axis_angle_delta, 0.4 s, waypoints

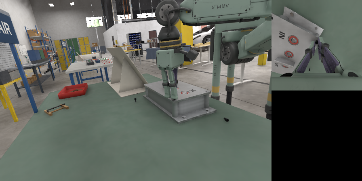R 668 -54 959, -1 0 -100, 99 11 -1, 9. Base. Camera 1070 247 1139, -60 -74 -30, -75 65 -12

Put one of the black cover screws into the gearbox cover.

position: -0.2 0.1 -0.5; rotation: 0.02 -0.05 -1.00 12.5; gripper: 0.0
base: 0.0 0.0 0.0
